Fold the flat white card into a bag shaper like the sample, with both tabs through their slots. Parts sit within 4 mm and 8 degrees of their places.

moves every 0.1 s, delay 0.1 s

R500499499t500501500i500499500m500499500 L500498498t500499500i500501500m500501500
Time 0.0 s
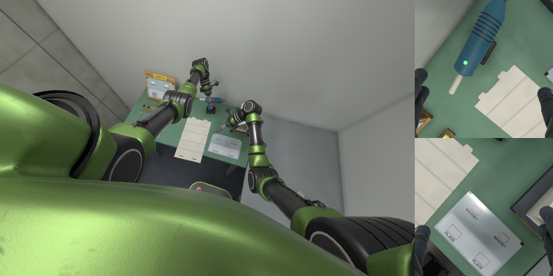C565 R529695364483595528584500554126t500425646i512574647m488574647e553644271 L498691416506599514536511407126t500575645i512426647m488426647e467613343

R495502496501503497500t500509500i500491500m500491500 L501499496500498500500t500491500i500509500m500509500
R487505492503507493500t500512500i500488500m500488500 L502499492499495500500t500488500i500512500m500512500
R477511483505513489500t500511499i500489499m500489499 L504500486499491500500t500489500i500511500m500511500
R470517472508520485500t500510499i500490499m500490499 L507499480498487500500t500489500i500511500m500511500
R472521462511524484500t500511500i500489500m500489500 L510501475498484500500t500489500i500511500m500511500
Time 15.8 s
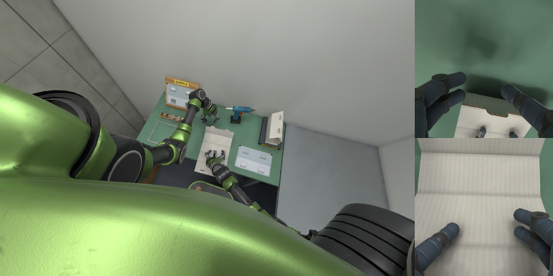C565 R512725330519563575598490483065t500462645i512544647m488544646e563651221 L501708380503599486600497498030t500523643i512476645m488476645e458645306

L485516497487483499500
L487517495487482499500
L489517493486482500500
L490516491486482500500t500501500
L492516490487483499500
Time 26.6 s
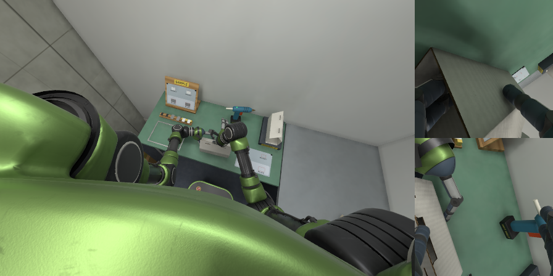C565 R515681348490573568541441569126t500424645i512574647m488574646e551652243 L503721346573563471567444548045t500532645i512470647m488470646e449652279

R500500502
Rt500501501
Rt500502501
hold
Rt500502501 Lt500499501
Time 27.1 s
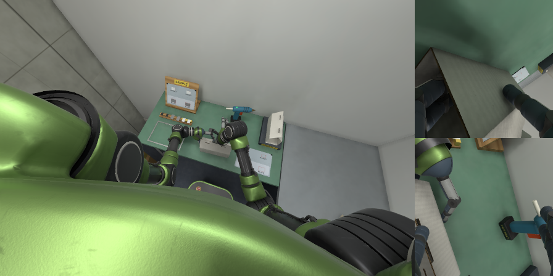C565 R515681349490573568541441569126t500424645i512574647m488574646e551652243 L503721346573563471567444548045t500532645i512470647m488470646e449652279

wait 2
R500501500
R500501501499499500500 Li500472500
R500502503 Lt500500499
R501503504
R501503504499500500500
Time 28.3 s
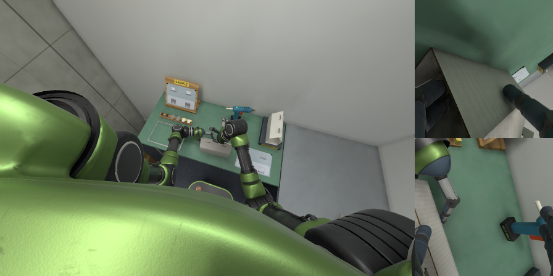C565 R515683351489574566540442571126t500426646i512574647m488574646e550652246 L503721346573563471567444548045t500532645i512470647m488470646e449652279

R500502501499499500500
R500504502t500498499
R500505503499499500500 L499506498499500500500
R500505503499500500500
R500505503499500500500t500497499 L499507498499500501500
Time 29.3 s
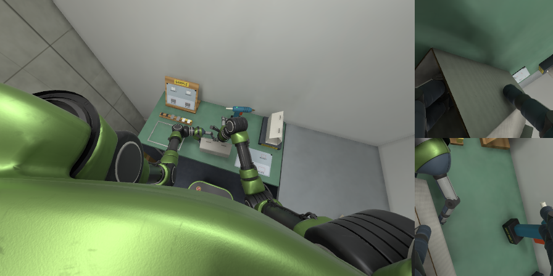C565 R516685353487577563540446574126t500425646i512574647m488574646e550651249 L503721346572562470568445549045t500532645i512470647m488470646e449652280

hold
R500503501
Lt500499500
hold
hold
L499500498t500504500i500465498m500495500
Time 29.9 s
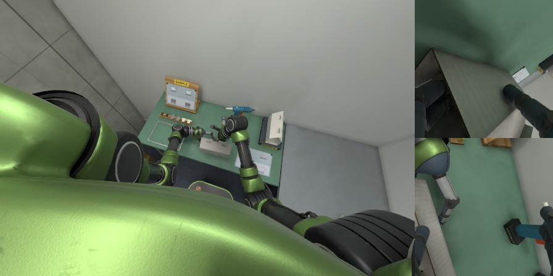C565 R516686354487577562540447575126t500424645i512574647m488574646e550651250 L503721346572562470568445549045t500532645i512470647m488470646e449652280

Rt500498500 L500495498t500505500i500464497
L500492500t500505500i500465497
L501492501t500502500
Rt500498499 L500494502i500478498
R499502498 L497496503i500486499
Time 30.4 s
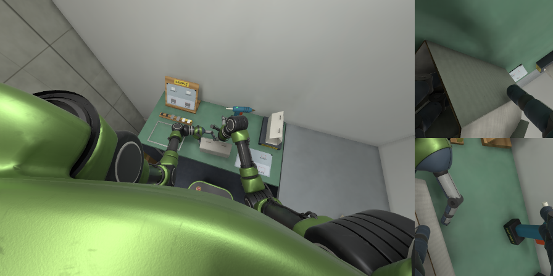C565 R516686354487577562540447575126t500425646i512574647m488574646e550651250 L503717346572562470568445549063t500537645i512446646m488465646e449652278

R499498496t500498499 L488498505i500494500
R498492493 L478499507i500499500
R497484486503500499500 L466499510i500505501
R498478479505500499500t500501500 L456497511i500509501
R500478471507500498500 L450492511i500514501
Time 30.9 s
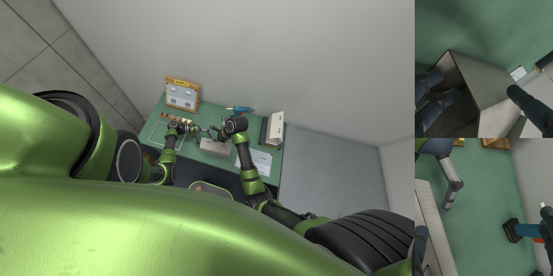C565 R515681349488576564539445573126t500424645i512574647m488574646e550652245 L493717350572562470568445549063t500536645i512448647m488465646e448652281

R503479465510500497500 L448485510i500516500
R507483459511500497500 L453476507i500512499
R513487456511500497500 L460467504i500508499
R518491456510500498500 L472461499
R521493460509500498500 L481460496
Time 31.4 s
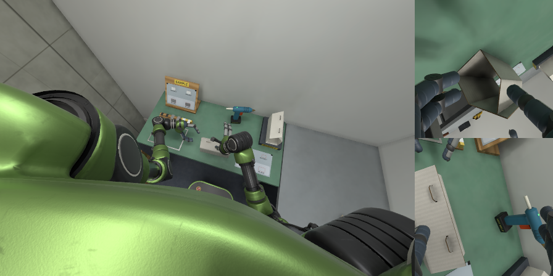C565 R519674332491566575537432564126t500425645i512574647m488574646e557652224 L473706353572562470568445549055t500537645i512464646m488465646e445652283

R519496468507500499500 L489466495
R515498477505500499500 L494474495
R509499487 L498485497
hold
hold
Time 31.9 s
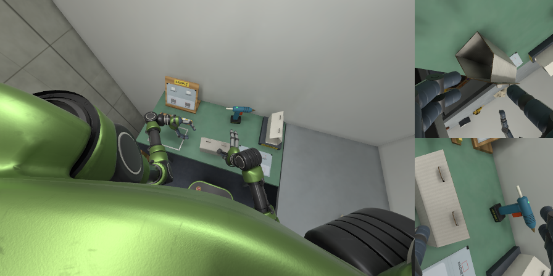C565 R525673324491560579536428559126t500425645i512574647m488574646e561649211 L470695352572563470568445549054t500537645i512465646m488465646e445652280

L500500499
hold
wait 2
R500500498 L500499498
R500500497
L500499498
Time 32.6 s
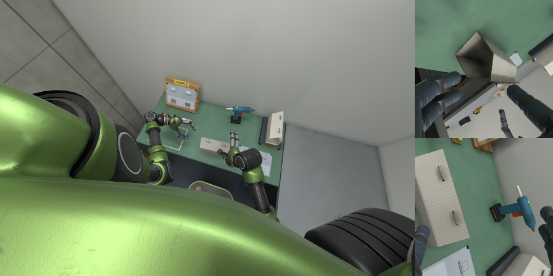C565 R525673323491561579536428559126t500425645i512574647m488574646e561649210 L470695352572562470568445549054t500537645i512465646m488465646e445652280

hold
hold
hold
hold
hold
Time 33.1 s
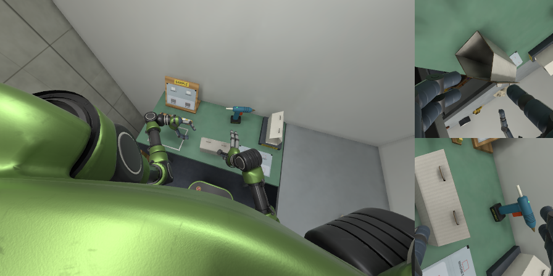C565 R525673323491561579536428559126t500425645i512574647m488574646e561649210 L470695351572562470568445549054t500537645i512465646m488465646e445652280

hold
hold
hold
hold
hold
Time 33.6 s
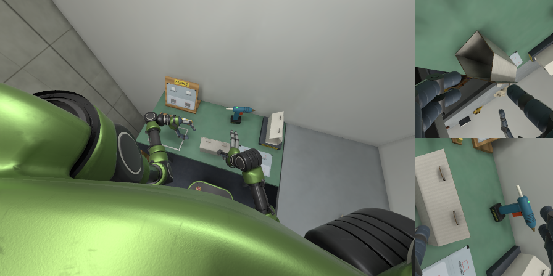C565 R525673323491561579536428559126t500425645i512574647m488574646e561649210 L470695351572562470568445549054t500537645i512465646m488465646e445652280

done
